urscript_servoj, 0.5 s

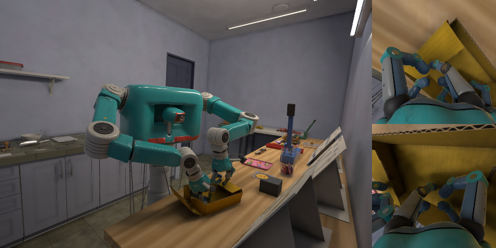R joints 60 29 -79 92 -107 48 29, 409 17 14, 2 52 -85, -72 -58 -37, 6, tips 0 0 123, 20 0 91, 0 19 91, -20 0 91. L joints 70 25 -76 92 -112 99 78, 416 100 63, 2 26 -97, 100 -3 1, 2, tips 0 -4 120, 19 0 91, 0 -20 91, -19 0 91. Torso joints 494. Base. Camera 909 -446 399, -82 56 -13, 55 83 5
servoj([1.0514, 0.5087, -1.3712, 1.6123, -1.8756, 0.8344, 0.5071]) # right
rq_move(244) # right
set_thumb([0.000, 0.000, 0.123]) # right
set_index([0.020, 0.000, 0.091]) # right
set_middle([0.000, 0.019, 0.091]) # right
set_ring([-0.020, 0.000, 0.091]) # right
servoj([1.2145, 0.4349, -1.3252, 1.6082, -1.9471, 1.7224, 1.3630]) # left
rq_move(250) # left
set_thumb([0.000, -0.004, 0.120]) # left
set_index([0.019, 0.000, 0.091]) # left
set_middle([0.000, -0.020, 0.091]) # left
set_ring([-0.019, 0.000, 0.091]) # left
set_torso([0.494])
set_base([0.000, 0.000, 0.0000])

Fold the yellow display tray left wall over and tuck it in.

servoj([1.0453, 0.4980, -1.3795, 1.5901, -1.8734, 0.8344, 0.4972]) # right
rq_move(235) # right
set_thumb([0.000, -0.004, 0.126]) # right
servoj([1.2058, 0.4478, -1.3839, 1.7107, -2.0940, 1.6840, 1.4478]) # left
rq_move(240) # left
set_thumb([0.000, 0.001, 0.125]) # left
set_middle([0.000, -0.019, 0.091]) # left
set_base([0.000, 0.000, -0.0003])
